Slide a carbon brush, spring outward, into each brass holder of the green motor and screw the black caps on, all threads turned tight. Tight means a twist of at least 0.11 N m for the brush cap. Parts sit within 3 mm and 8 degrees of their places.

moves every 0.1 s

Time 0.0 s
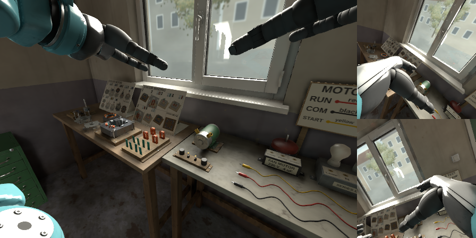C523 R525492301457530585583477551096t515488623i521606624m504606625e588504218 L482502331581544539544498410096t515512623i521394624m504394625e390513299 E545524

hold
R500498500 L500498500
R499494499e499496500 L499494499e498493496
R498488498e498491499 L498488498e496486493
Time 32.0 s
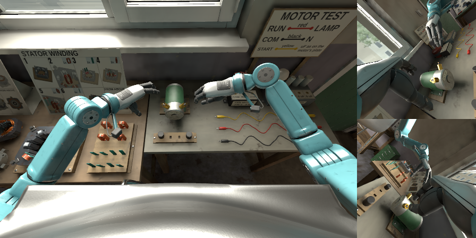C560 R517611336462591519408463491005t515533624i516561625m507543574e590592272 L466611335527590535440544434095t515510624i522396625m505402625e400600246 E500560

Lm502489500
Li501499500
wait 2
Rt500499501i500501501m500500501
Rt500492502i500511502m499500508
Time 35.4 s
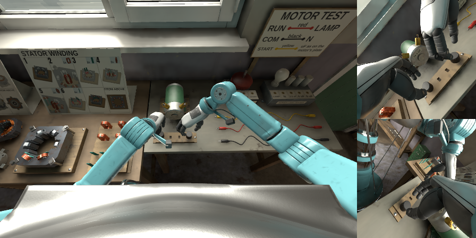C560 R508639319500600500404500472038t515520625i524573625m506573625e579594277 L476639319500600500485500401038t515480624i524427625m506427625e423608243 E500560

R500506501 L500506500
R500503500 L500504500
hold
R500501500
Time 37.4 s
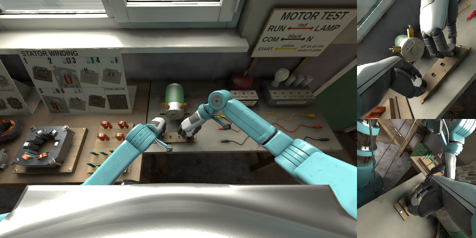C560 R508649319500600500404500472022t515528625i524565626m506565626e577595276 L476649319500600500485500401023t515472625i524435626m506435626e423608241 E500560

Rt501515496i499494498m500494497 Lt501486496i499505498m500505497
Rt502524491i498490496m500491495 Lt502477492i498509497m500509496
Rt502524491i498489496m500490495 Lt503476491i498511496m499511495
R500499500t502524491i498487496m499488496 L500499500t502476491i498513496m499512495
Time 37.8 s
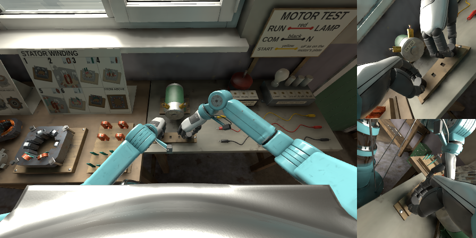C560 R508649319500600500404500472019t516531624i524565625m507565624e577595276 L476649319500600500485500401019t515469624i524435625m506435625e423608241 E500560

R500494500t502523492 L500494500t502477492
R500489500 L500489500
R500486500 L500486500m500512496
R500486500 L500486500
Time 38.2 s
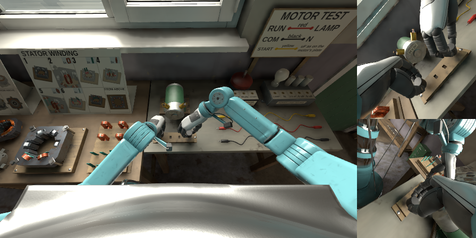C560 R508644319500600500404500472019t516531624i524565625m505564625e578595276 L476644318500600500485500401019t515469624i524435625m506436625e423608241 E500560

R500489500 L500489501
R500494500t502522492m500490495 L500494501
hold
Rt501521493i498488497m500490496
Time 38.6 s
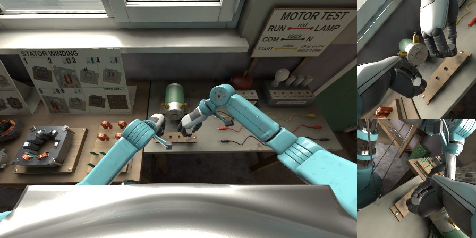C560 R508642319500600500404500472019t516531624i524565625m506564624e578594277 L476642319500600500485500401019t515469624i524435625m506436625e423608242 E500560

R500500500
Rt502522492i498487496
R500498500 L500499500500499500500
R501488501500499505500t502521493i499488496 L499494500497493499500e504500505
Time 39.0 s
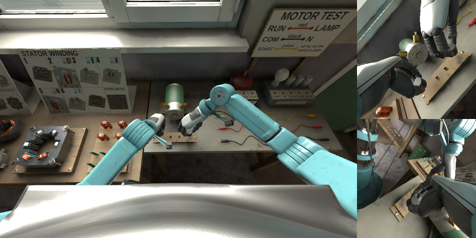C560 R508641319499600500404499472019t515530624i524565625m506564625e578594277 L476642319500600499486499401019t515469624i524435625m506436625e423608242 E500560

R502477502501498510500t502520493 L499489501495486497500t501478492i498512497m500511495e503499513
R504472504501497513500i498489496 L500487502494483496500e502498519
R505471506500498513500m500491496 L499486502494483496500e505498518
R505472510500498513500 L499486502493483497500e505497519
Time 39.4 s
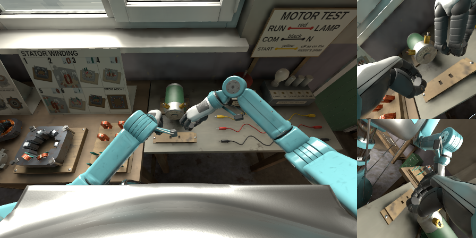C560 R509629321480598500407481469019t515530624i524565625m506564625e582593276 L476636319507599491510491401019t515470624i524436625m506436625e425608248 E500560

R506474513501498513500 L499487503493482497500e503495522
R508477517501498514500t502522492i498488496m500490496 L498487504494482497500t501480493i498511496m500510496e500494523
R509480520500498514500t502523492m500489496 L498487504494483496500e499494523
R510484523500497513500 L497487504493483496500e499493524
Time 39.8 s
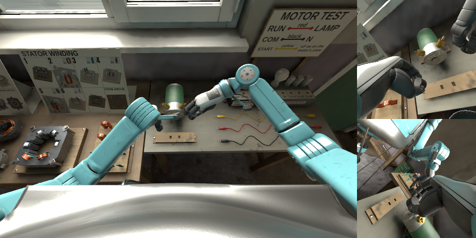C560 R512619329461592500413463466019t515530624i523565625m506564625e583591278 L475630320516598485535481408019t515470624i524436625m506436625e425605258 E500560

R510487525501497513500 L497488505493483497500t502479493e499491524
R509489527501498513500 L497488506494483497500e499490523
R507492527501498513500 L497488506494483497500t502478492m500511495e499490522
R501499525501498512500 L498488507494483496500e489483531
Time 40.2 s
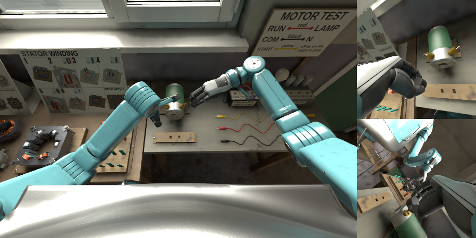C560 R514615340443583499424447462019t515530624i523565625m506564625e579588285 L474625322525595481556470422019t515470624i524436625m507436625e425602268 E500560

R496506521501498510500 L497489508493483496500e475472540
R492510514500499507500t502522492m500490496 L494490509493483496500e474468538
R491510508500500504500 L494491509493482496500e482472529
R493509503 L496491509493482496500e490478522
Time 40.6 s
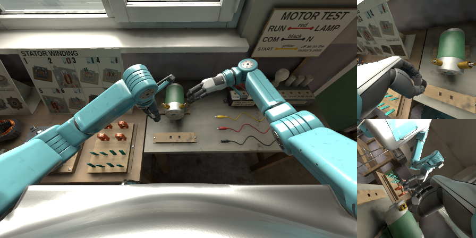C560 R511618345436577499430440461019t515530624i523565625m506564625e571584291 L473621326535592480571460442019t515470624i524436625m507436625e416590282 E500560

R495508501 L495492510493483496500e494482517
R496506501500500500500 L495493511494483496500e496485513
R497503500 L495494511494483497500e496486512
L495494510494483497500e496485512
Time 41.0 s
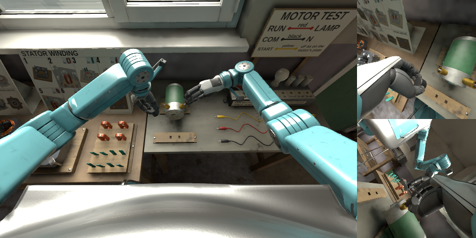C560 R509620345436576498430440461019t515530624i523565625m506564625e569584292 L471618331545588482581452466019t515470624i524436625m507436625e414583289 E500560

L495494511494483496500e495484511
L496494511494483496500e494483511
L496495511494483496500e495483511
L496495512493483497500e495483510
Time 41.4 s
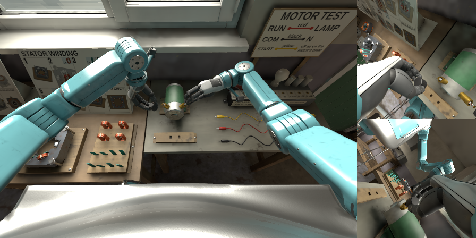C560 R509620345436577499430440461019t515530624i523565625m506564625e569584292 L470615335553584486583446489019t515470624i524436625m507436625e411576293 E500560

L497495512494483496500e496482510
L498498512494482496500e496483509
L499500512494482497500e499485508
L502503511494483497500e504493506
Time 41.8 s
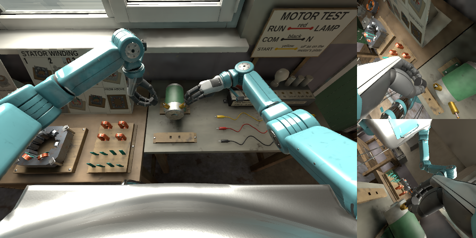C560 R509620345436577499430440461019t515530624i523565625m506564625e569584292 L469615341560580494579442519019t515470624i524436625m507436625e410569297 E500560

L505506509494484496500
L507509507495485497500
L508510505496488498500t503477492m499511496
L508510503498494499500
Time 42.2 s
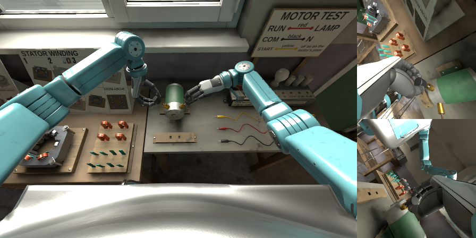C560 R509620345436577499430440461019t515530624i523565625m506564625e569584292 L472618344564577501571441538019t515470624i524436625m506436625e414570298 E500560

L507508501
L504505500
L502503500500500500500
hold
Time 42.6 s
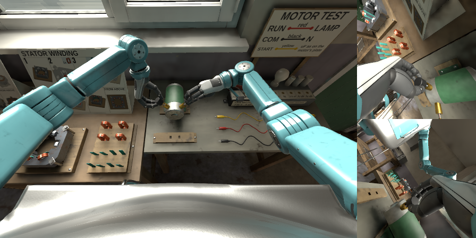C560 R509620345436577499430440461019t515530624i523565625m506564625e569584292 L474620344564577501570441539019t515470624i524436625m506436625e416571298 E500560

hold
hold
R497505500 L502504500
R494509500 L505508500
R493509500 L506508500
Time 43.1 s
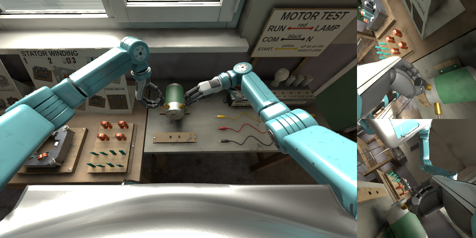C560 R508622345436576498430440461019t515530624i523565625m506564625e567584292 L475622344564577501571441539019t515470624i524436625m506436625e417572298 E500560

R495507500 L505506500
R496505500 L504505500
R496504500 L504505500
R497504500 L503504500
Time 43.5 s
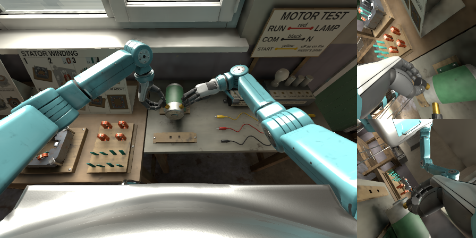C560 R506625345436577499430440461019t515530624i523565625m506564625e565583293 L477624344564577501571441539019t515470624i524436625m506436625e419572298 E500560

R497503500 L503503500
R498502500 L502502500
R499501500 L501501500
R499501500 L501501500
